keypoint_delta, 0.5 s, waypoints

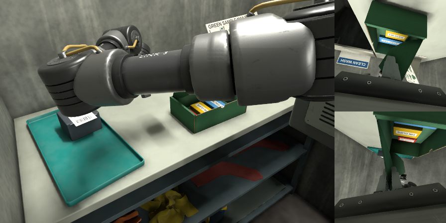R 193 351 872, -86 40 -32, 48 40 -78, 9. L 41 363 736, 67 64 38, -49 0 87, 0. Base. Camera 523, -2 54 84, 100 4 0

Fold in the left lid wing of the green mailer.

R525535455487473523477485539 L510539477500499500500499500 B500500500
